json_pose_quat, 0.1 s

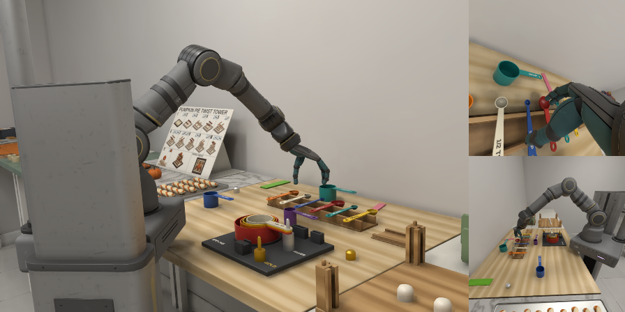R 404 -420 92, -2 1 -100, 2 -100 -1, 68, tips 13 -1 104, 18 80 105, 3 80 105. Base. Camera -988 -429 444, 97 16 -19, 15 -99 -6
{"arm": {"position": [0.404, -0.420, 0.092], "rotation": [0.006, -1.000, -0.010, 0.011], "gripper": 0.068, "thumb": [0.013, -0.001, 0.104], "index": [0.018, 0.080, 0.105], "middle": [0.003, 0.080, 0.105]}, "base": [0.000, 0.000, 0.000]}

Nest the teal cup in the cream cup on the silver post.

{"arm": {"position": [0.454, -0.444, 0.082], "rotation": [0.004, -0.977, -0.215, 0.006], "index": [0.018, 0.080, 0.106]}}
